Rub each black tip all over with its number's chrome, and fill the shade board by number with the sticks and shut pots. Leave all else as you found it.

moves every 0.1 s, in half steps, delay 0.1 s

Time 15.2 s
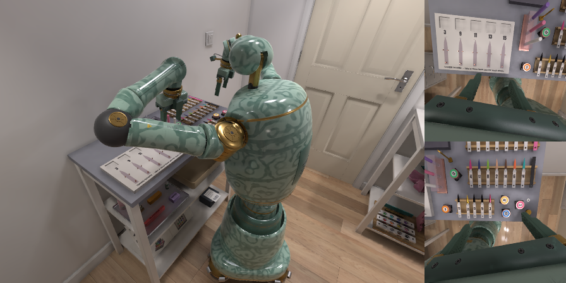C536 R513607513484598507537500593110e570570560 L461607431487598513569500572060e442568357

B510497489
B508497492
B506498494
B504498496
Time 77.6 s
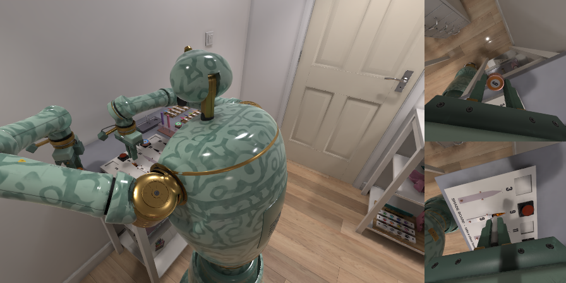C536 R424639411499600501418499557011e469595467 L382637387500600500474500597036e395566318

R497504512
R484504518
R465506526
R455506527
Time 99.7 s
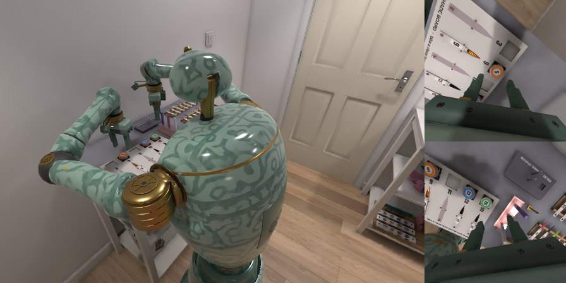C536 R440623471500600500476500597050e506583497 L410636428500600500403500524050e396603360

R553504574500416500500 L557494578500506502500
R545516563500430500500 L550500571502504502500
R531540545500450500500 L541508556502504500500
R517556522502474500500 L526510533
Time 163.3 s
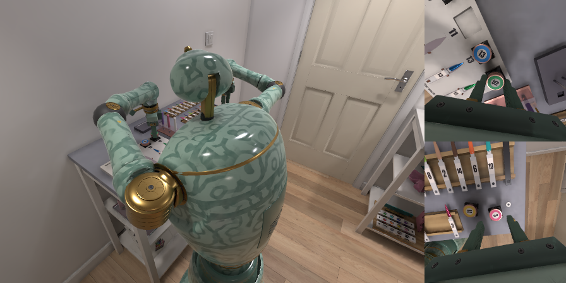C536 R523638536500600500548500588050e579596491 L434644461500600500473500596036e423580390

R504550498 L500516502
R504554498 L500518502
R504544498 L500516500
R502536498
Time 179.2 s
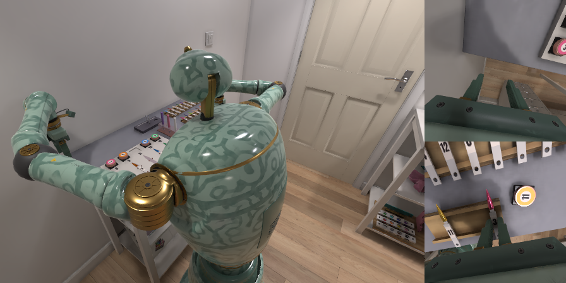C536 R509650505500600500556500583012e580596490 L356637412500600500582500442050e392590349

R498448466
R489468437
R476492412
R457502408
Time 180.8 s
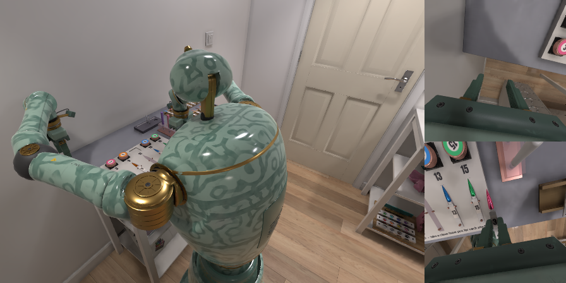C536 R467641445500600501556500583012e513590501 L356637412500600500582500442050e392590349

R432500419
R433500421e407498444
R430500419e413502440
R431500421e420502433
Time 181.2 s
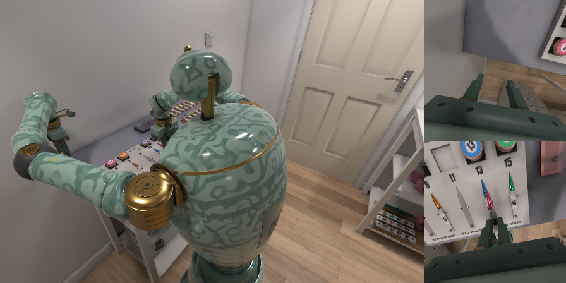C536 R453641428501600501557499582012e490587489 L356637412500600500582500442050e392590349

R430498419e425500426
R432500419
R430500419
R431502421
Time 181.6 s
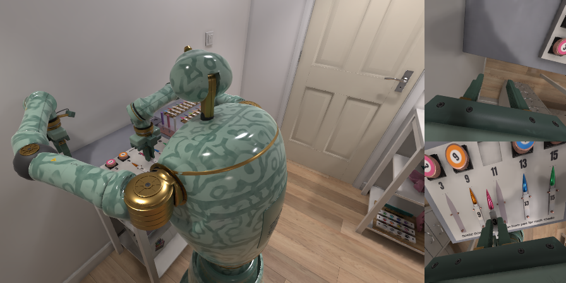C536 R438641411501600501557499582012e474587473 L356636412500600500582500442050e392590349

R435506425e452514419
R453522445
R474538471
R488530487
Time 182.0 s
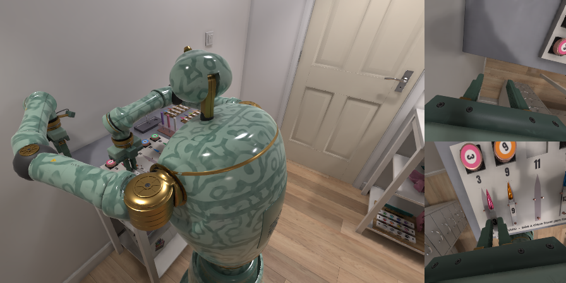C536 R425644396501600501557499582012e464589457 L356637412500600500582500442050e392590349

hold
hold
hold
R500502502
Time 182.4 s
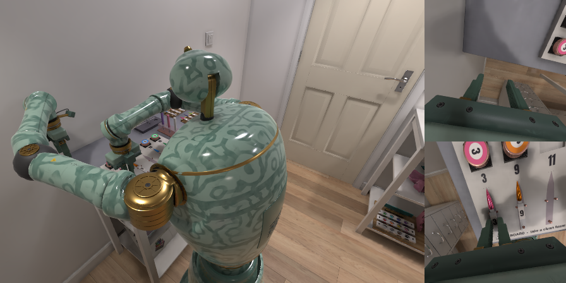C536 R424647395500600500557500582012e463592455 L356637412500600500582500442050e392590349

R500506502
R500508500
R500510500
R502512500
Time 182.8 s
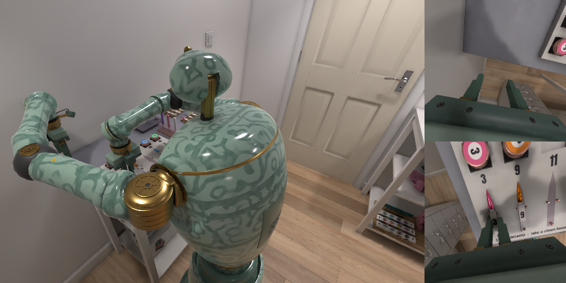C536 R423649395500600500557500582012e463593455 L356637412500600500582500442050e392590349

R502510500
R500506500
hold
hold
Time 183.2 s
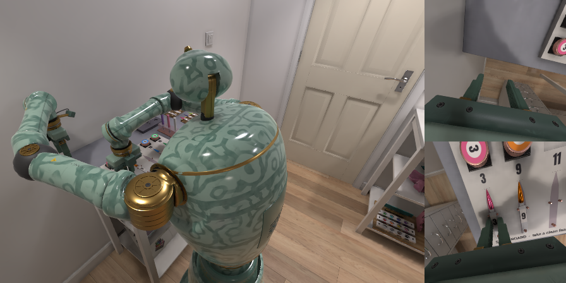C536 R424650395500600500557500582012e463594455 L356636412500600500582500442050e392590349

hold
R500504500500500500512
hold
hold
hold
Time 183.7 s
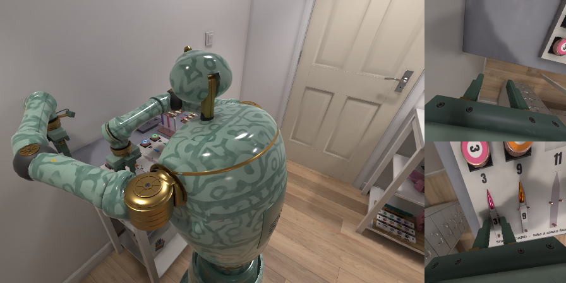C536 R423650395500600500557500582024e463594455 L356637412500600500582500442050e392590349

R502494502
R502476502
R507456509
R519446524
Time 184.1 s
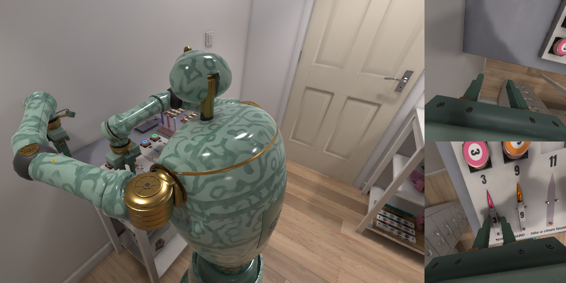C536 R424647395500600500557500582024e463592455 L356637412500600500582500442050e392590349

R534456548500504500526e528470551
R551476575e543486576
R559490590500506500500e556496588
R563496593500506498500e567500591
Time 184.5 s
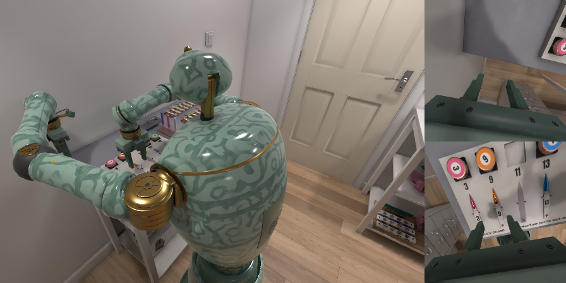C536 R432640408499600500559500581050e469586466 L356637412500600500582500442050e392590349

R563496591500506498500
R563498591500506498500
R561496594502506498500
R561496592502506498500e590506566
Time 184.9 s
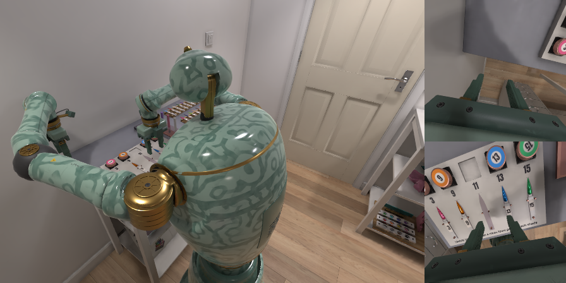C536 R445639427499600499562501578050e485586485 L356637412500600500582500442050e392590349

R563496591500506498500e597510559
R563498593500506498500e605512554
R561498592502506500500
R563498593502506500500
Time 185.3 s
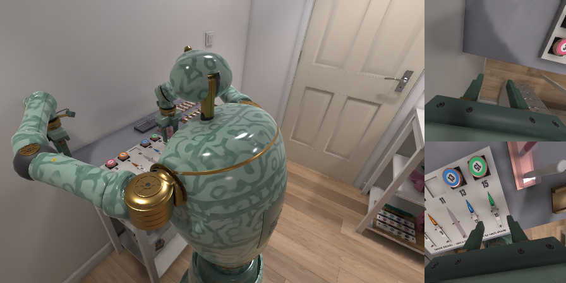C536 R458638447499600499566501575050e506588498 L356637412500600500582500442050e392590349

R563496593502506498500
R563496591500506498500
R561496592500506498500
R561496594502506500500
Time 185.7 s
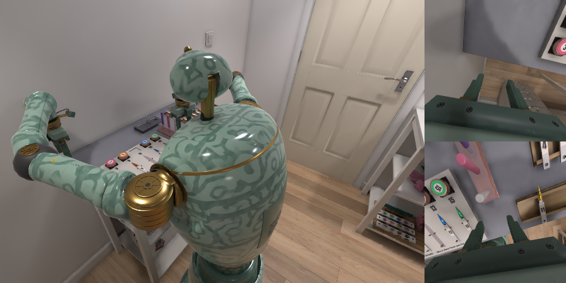C536 R471637467499600499569501572050e530590504 L356637412500600500582500442050e392590349

R561496594502506500500
R563498593
R561498592500504498500
R561496594502506500500
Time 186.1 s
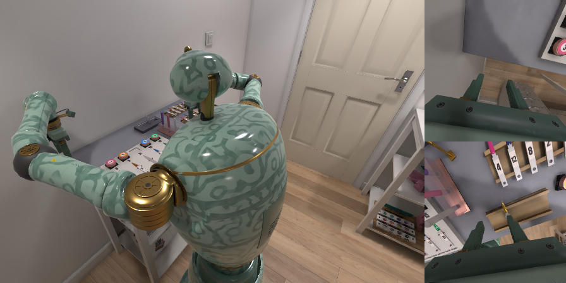C536 R484637487499600499571501570050e552592502 L356637412500600500582500442050e392590349

R561496594502508500500
R561496592502506500500
R561496594502506500500
R561496594502506498500
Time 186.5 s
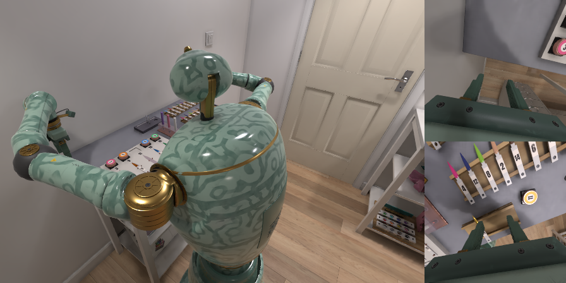C536 R497636507499600500575501567050e567594498 L356637412500600500582500442050e392590349

R556502584502506498500
R546510567502504500500
R531510545
R514506520
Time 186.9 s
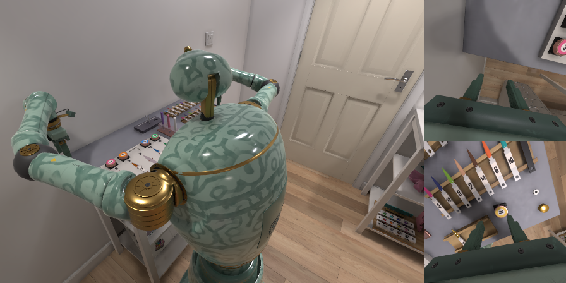C536 R508637523500600500577500564050e573595495 L356637412500600500582500442050e392590349

hold
hold
hold
R504526500500500500497
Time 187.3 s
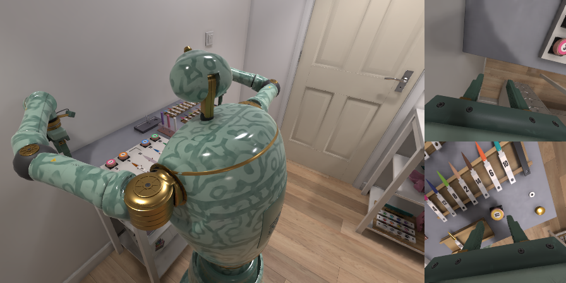C536 R509638524500600500577500564050e573595494 L356637412500600500582500442050e392590349

R508550499500498500497
R508554499
R504544502
R502538500
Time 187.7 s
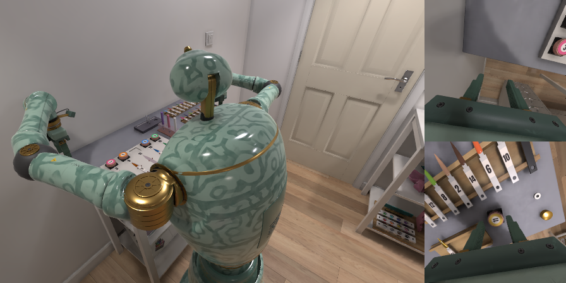C536 R510647525500600500576500565047e575596493 L356637412500600500582500442050e392590349

R502534500
R502520500
hold
hold
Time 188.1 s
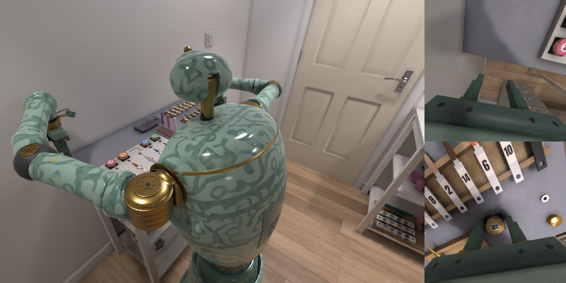C536 R510653525500600500576500565047e575596493 L356637412500600500582500442050e392590349

R500498498500500500475
hold
hold
hold
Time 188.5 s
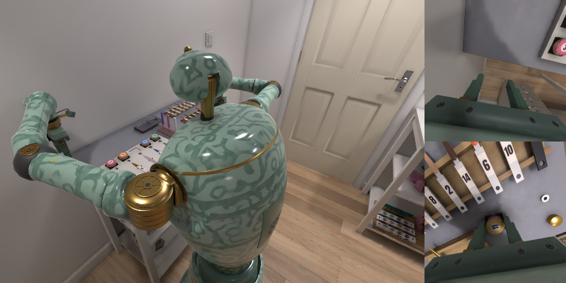C536 R510653525500600500576500565037e575596493 L356637412500600500582500442050e392590349

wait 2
R502474500
R502446500
R500426498
R500414498
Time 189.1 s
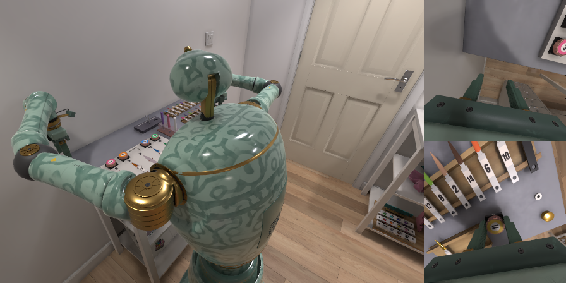C536 R510645525500600500576500565037e575596493 L356637412500600500582500442050e392590349

R500406500
R498404496
R479418478500496500500
R457440457
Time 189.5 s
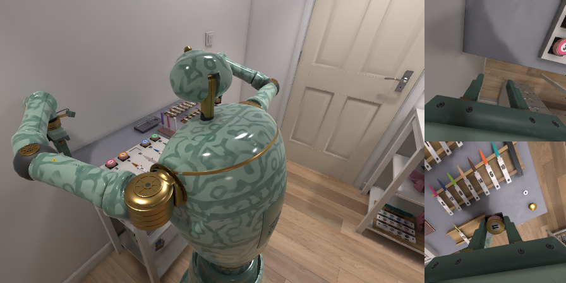C536 R509625524499600500576500565037e572594495 L356637412500600500582500442050e392590349

R437468439500496498500
R423488428498494498500e448486522
R421498425498492500500e444480521
R421500423e438482517
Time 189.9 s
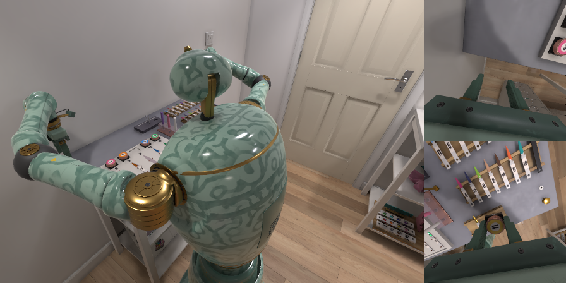C536 R495620511500600500574499568037e563592499 L356637412500600500582500442050e392590349

R421502423500494500500e432490518
R421502423498492500500
R418502421498494500500
R419500423498494502500
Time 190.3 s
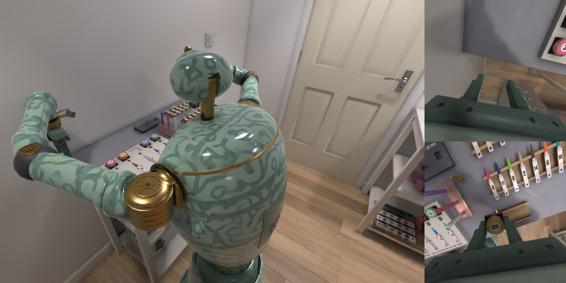C536 R477620494501600500570499571037e547588503 L356637412500600500582500442050e392590349

R421500423500494502500
R421500425500494502500
R419500425498494502500
R419500423498494502500e401494481
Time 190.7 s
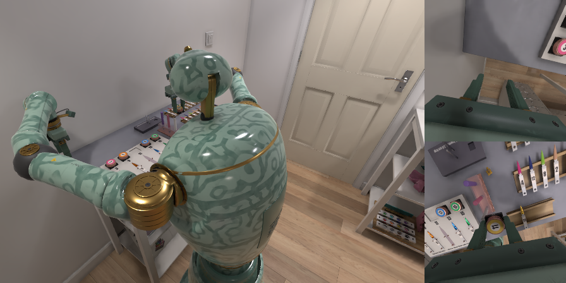C536 R460620478500600501567499574037e528585503 L356637412500600500582500442050e392590349

R419500423500494500500e398496473
R419502423500494500500
R419502423500494502500
R419500423498494502500
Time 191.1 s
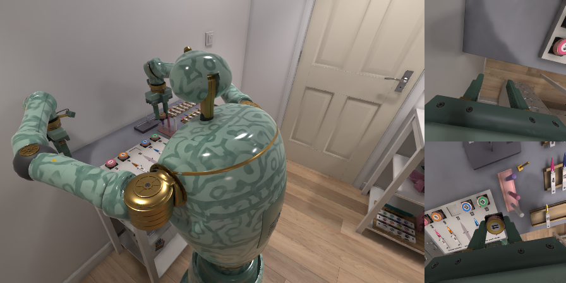C536 R445621463501600501564499577037e506583497 L356637412500600500582500442050e392590349

R419500423498492502500e409502444
R419502425e412506438
R421506427500494502500e422508434
R428514432500494502500
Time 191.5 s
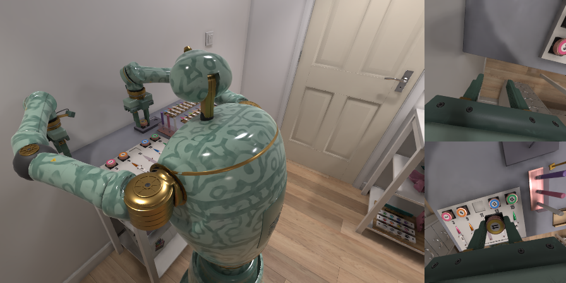C536 R425621445501600500560499580037e486582485 L356637412500600500582500442050e392590349

R450538453
R473562477498498504500
R491574495
R498578500e499562506
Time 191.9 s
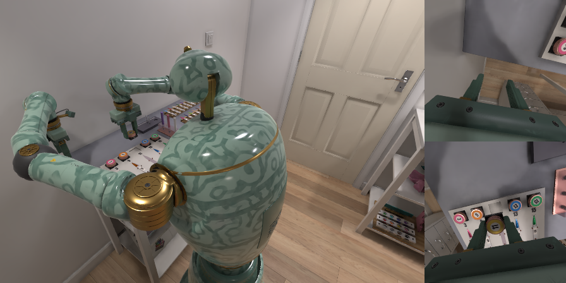C536 R416631436500600500557500582037e475587475 L356637412500600500582500442050e392590349

R500572500500500500500e498558502
R502562500e500550500
R502534500
R502510500
